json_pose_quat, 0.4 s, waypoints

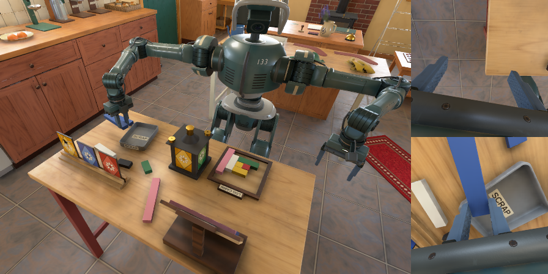R 401 -466 890, 0 0 -100, -96 29 -1, 28. L 378 400 939, 0 0 -100, -30 -95 0, 96. Base. Camera 1033 159 1510, -72 -26 -64, -36 93 3
{"right": {"position": [0.401, -0.466, 0.890], "rotation": [0.001, -0.596, 0.803, -0.003], "gripper": 0.028}, "left": {"position": [0.378, 0.400, 0.939], "rotation": [0.001, 0.988, -0.154, 0.002], "gripper": 0.096}, "base": [0.000, 0.000, 0.000]}

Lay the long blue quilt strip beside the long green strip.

{"right": {"rotation": [0.000, -0.596, 0.803, -0.003], "gripper": 0.001}, "left": {"position": [0.378, 0.400, 0.940]}, "base": [-0.005, 0.052, -0.056]}
